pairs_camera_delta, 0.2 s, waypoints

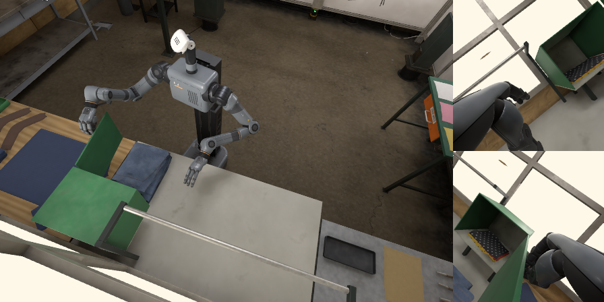R -755 -105 1264, -10 85 52, -9 52 -85, 0, tips 15 43 122, 24 53 125, 6 52 125, -13 52 121. L -202 156 1297, -28 86 43, 31 -34 89, 96, tips 17 13 122, 29 -104 124, 6 -107 125, -18 -107 121. Base. Camera 2290, 5 -51 -86

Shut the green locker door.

R: position x=+20 y=+1 z=+1 rotation rx=-0.4 ry=+0.8 rz=+1.2 thumb thumb_x=+0 thumb_y=+2 thumb_z=-1 index index_x=+0 index_y=-2 index_z=-1 middle middle_x=+0 middle_y=-1 middle_z=-1 ring ring_x=+0 ring_y=+0 ring_z=+0 | L: position x=+0 y=+0 z=+0 rotation rx=+0.3 ry=-0.3 rz=-0.4 thumb thumb_x=+0 thumb_y=+0 thumb_z=-1 index index_x=+0 index_y=-2 index_z=+0 middle middle_x=+0 middle_y=+0 middle_z=+0 ring ring_x=+0 ring_y=+0 ring_z=+0 | base forward=+0 left=+0 turn_left=+0.0
